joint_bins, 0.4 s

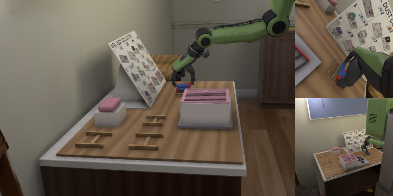R joints 1 18 86 -56 3, 468 -337 844, -11 -27 -96, 99 -8 -9, 39, tips 15 10 124, 15 84 125, 6 44 63, -10 42 56. Torso joints 868. Base. Camera 628 1111 1238, 0 -95 -30, -100 2 -6

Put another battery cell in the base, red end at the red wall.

141 111 131 88 40 65 128 128 128 128 128 128 128 129 128 128 129 128 128 128 128 128
